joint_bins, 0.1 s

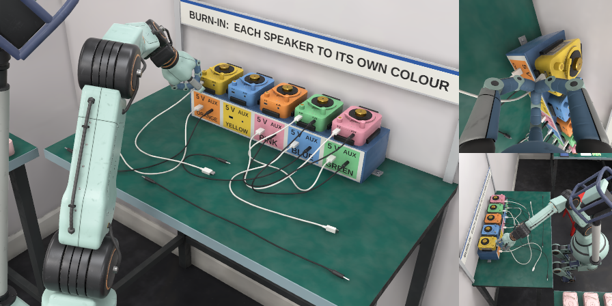R joints -32 10 88 -46 42 107, 609 230 123, 67 -4 -74, 45 -77 45, 0, tips 0 -9 133, 5 3 131, -8 5 133. Torso joints 11. Base. Camera -481 -704 828, 67 50 -54, 60 -80 1

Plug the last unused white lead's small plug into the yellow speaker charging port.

127 130 125 127 133 132 0 128 128 128 128 128 128 128 128 128 128 128 128 128
